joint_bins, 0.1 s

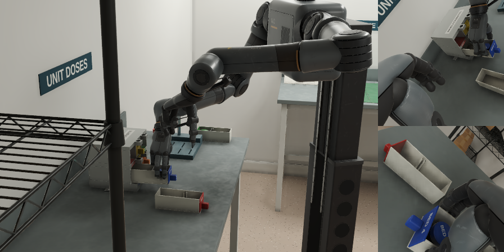R joints 20 16 -38 86 43 -58 -34, 529 -9 71, 3 -1 -100, 36 93 0, 52, tips 16 11 124, 27 80 124, 6 80 125, -14 42 56. L joints 26 89 -33 117 101 -48 -26, 523 290 310, 1 1 -100, -58 81 1, 72, tips 17 -2 124, 28 -91 125, 6 -91 124, -13 -40 66. Torso joints 884. Base. Camera 764 1594 771, -19 -93 -31, -98 20 0

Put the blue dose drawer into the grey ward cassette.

132 127 129 123 129 129 128 100 128 128 128 128 128 128 128 128 128 128 128 128 128 128 128 128 128 128 128 192 128 128 128 128 128 128 128 128 128 128 128 128 128 128 128 128
